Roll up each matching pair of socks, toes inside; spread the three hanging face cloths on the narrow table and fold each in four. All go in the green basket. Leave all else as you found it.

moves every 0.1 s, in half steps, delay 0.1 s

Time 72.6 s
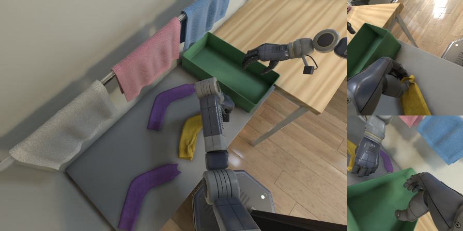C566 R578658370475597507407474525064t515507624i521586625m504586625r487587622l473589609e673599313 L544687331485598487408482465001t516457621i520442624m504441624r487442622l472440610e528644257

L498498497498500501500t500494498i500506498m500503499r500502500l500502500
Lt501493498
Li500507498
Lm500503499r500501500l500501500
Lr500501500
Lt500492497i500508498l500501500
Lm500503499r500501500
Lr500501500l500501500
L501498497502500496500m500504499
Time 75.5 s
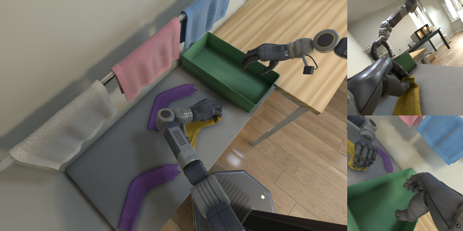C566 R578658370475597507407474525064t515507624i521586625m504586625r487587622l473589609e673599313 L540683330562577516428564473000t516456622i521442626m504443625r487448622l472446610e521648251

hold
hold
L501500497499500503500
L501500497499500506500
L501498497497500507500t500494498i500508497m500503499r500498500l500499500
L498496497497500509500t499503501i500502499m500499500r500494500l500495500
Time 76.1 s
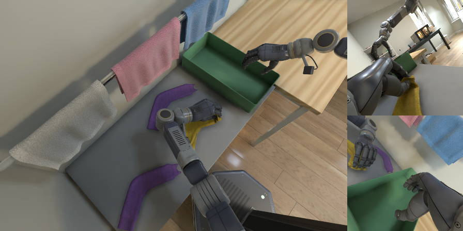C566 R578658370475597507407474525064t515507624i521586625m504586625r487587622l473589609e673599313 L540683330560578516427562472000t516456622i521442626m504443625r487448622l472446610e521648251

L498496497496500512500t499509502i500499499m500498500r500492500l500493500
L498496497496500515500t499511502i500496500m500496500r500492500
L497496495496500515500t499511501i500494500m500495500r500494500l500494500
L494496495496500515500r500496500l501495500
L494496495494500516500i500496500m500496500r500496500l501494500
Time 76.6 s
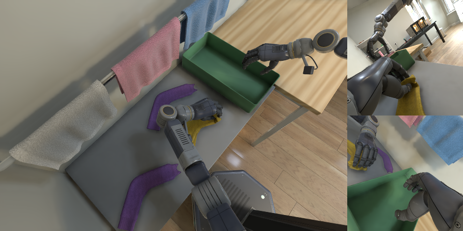C566 R578658370475597507407474525064t515507624i521586625m504586625r487587622l473589609e673599313 L539683329550586512419551469015t515468624i521438625m504438625r487438622l472438610e522649250

L494496495492500517500t500503500i500496500m500496500r500495500l500495500
L491496494492500520500t500503500m500496500l500496500
L488494493493500522500t500504500i500496500m500496500r500496500l500496500
L490494492493500522500t500504500m500497500r500497500l500497500
L490496492492500520500t500504500i500497500m500497500r500497500l500496500
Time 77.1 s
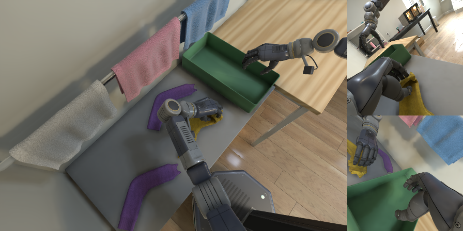C566 R578658370475597507407474525064t515507624i521586625m504586625r487587622l473589609e673599313 L535682328533594505412532466026t515473624i521433625m504432625r487432622l473430610e522649249

L488498493494500519500
L489498495494500519500t500502500i500498500m500498500r500498500l500497500
L489498495494500519500
L490498492494500519500t500502500i500498500m500498500r500498500
L490498492494500519500
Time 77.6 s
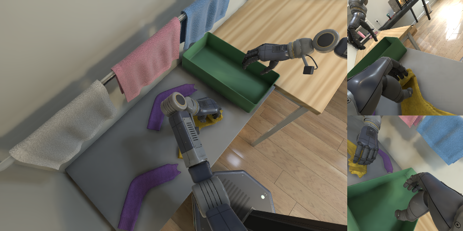C566 R578658370475597507407474525064t515507624i521586625m504586625r487587622l473589609e673599313 L532682326515599498407513464032t515477624i521430625m504429625r487429622l472426610e521649250

L489496495494500519500
L489498495494500519500
L492498496494500516500
L495498496496500512500
L497498495497500509500
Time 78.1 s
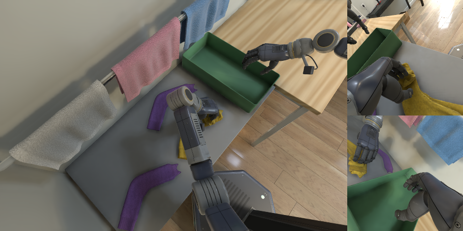C566 R578658370475597507407474525064t515507624i521586625m504586625r487587622l473589609e673599313 L529682325498600492407495464035t515478624i521428625m504428625r487428622l472426610e521647252

hold
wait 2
Lt500499500i500501500m500501500r500501500
L503498498498500501500t501497500r500505500l500505500
L506498498499500503500i500502500m500503500r500503500l500502500
L508498497501500504500t501497500i500501500m500501500r500504500l500505500
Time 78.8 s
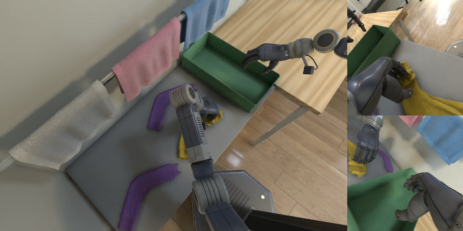C566 R578658370475597507407474525064t515507624i521586625m504586625r487587622l473589609e673599313 L529682325494599490407491464032t515477624i521429625m504429625r487430622l472428610e521647252

L508498497499500506500t500499500i500502500m500503500l500502500
L508498497496500505500t500499500i500501500m500501500r500503500l500504500
L506498498498500504500t500496500i500502500m500501500r500503500
L506498498499500503500t500497500i500504500m500505500r500504500l500503500
L503500498503500493500t500497500
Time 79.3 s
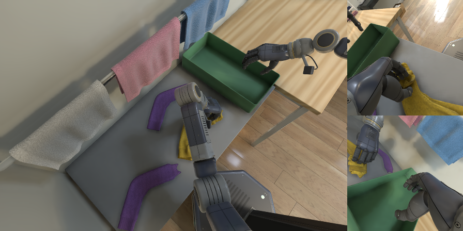C566 R578658370475597507407474525064t515507624i521586625m504586625r487587622l473589609e673599313 L531682325490599489408486464025t515472624i521432625m504432625r487435622l472433610e522647253

L499500496508500483500t500497500i500504500r500502500l500502499
L497502495509500477500i500504500m500503500r500501500
L498504497509500474500t500497500i500504500m500503500r500502500l500502500
L499504498511500473500t500501500i500499500m500500501r500504500l500504500
L498502497511500473500t500496499i500501499m500501499r500505500l500505500
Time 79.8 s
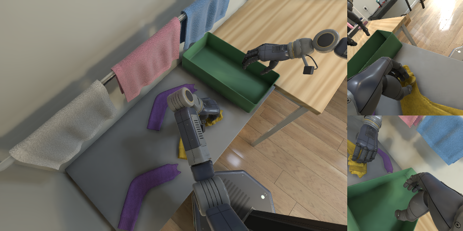C566 R578658370475597507407474525064t515507624i521586625m504586625r487587622l473589609e673599313 L531683325508600496407506464016t516469624i521438625m504438625r487438622l472436609e521649250

L498504497509500474500t499498500i500502500m500502500r500501500l501501500
L498504497510500476500t500499500i500501500m500501500r500502500l501502500
L499500498508500483500t500498500i500501500m500501500
L503498498503500491500t500502500i500498500m500499500r500497500l500497500
L504496499503500493500r500495500l500495500
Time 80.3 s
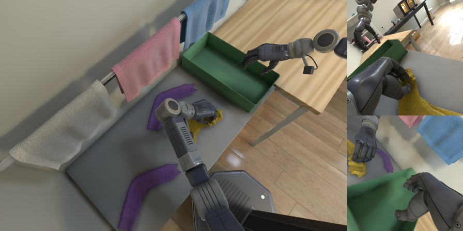C566 R578658370475597507407474525064t515507624i521586625m504586625r487587622l473589609e673599313 L531683326528596504410528466013t515467624i521439625m504439625r487442622l473440609e520650248

L506496498503500493500t500505501i500496501m500496501r500493500l500493500
L504496499501500494500t500505500i500495500m500494500r500493500l500493500
L504496499501500494500t500505500i500496500
L504496499502500499500t500505500i500495500m500494500r500494500l500494500
L506498498499500506500
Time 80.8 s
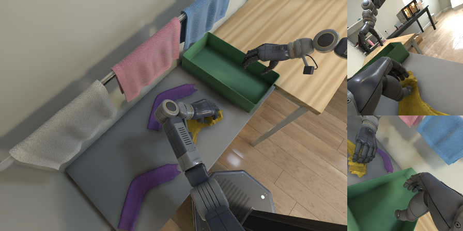C566 R578658370475597507407474525064t515507624i521586625m504586625r487587622l473589609e673599313 L533683326534594505412533466025t515473624i521433625m504433625r487433622l473431609e521650248

L507498500497500507500t500505500i500495500m500495500r500495500l500495500
L507498500497500507500t500504500
L507500500497500507500t500506500i500495500m500495500r500495500l500495500
L507500500497500507500
L507498500499500506500t500505500i500495500m500495500r500495500l500495500
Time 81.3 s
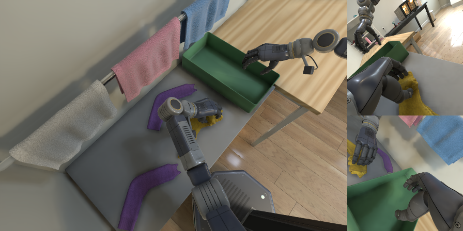C566 R578658370475597507407474525064t515507624i521586625m504586625r487587622l473589609e673599313 L535683327528596503410527465039t515480624i521426625m504426625r487426622l472423609e522650249

L507498500499500506500
L507498500498500508500t500505500i500495500m500495500r500495500l500495500
L506498501498500508500r500497500l500497500
L507498500497500507500t500505500i500495500m500495500r500495500l500496500
L507500500497500507500i500497500m500497500r500497500
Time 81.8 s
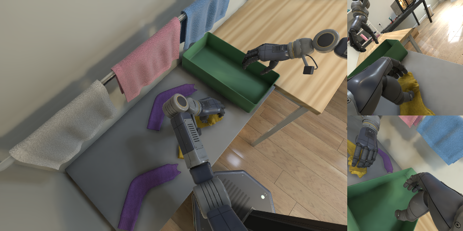C566 R578658370475597507407474525064t515507624i521586625m504586625r487587622l473589609e673599313 L536683327521598501409520465051t515486624i521420625m504420625r487419622l472417609e522649250

L507500500499500506500t500505500i500495500m500495500r500495500l500495500
L507498500499500506500i500497500m500497500l500497500
L507498500497500507500t500506500i500495500m500495500r500495500l500495499
L507500500497500507500t500503500i500497500m500497500r500497500l500498500
L507500500497500507500t500505500i500495500m500495500r500495500l501498500
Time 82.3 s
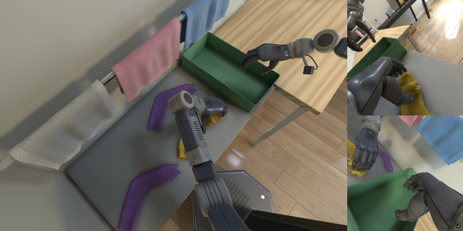C566 R578658370475597507407474525064t515507624i521586625m504586625r487587622l473589609e673599313 L538683328515599498407513464064t515493624i521414625m504413625r487413622l472411609e523649251

L508500502497500507500i500497500m500497500r500497500l500498499
L508500502497500507500t500506500i500495500m500494500r500495500l500495498
L507500500499500506500t500503500i500497500m500497500l500496498
L507500500499500506500t500505500i500494500m500495500r500494500l500493497
L507500500498500508500i500497500r500497500
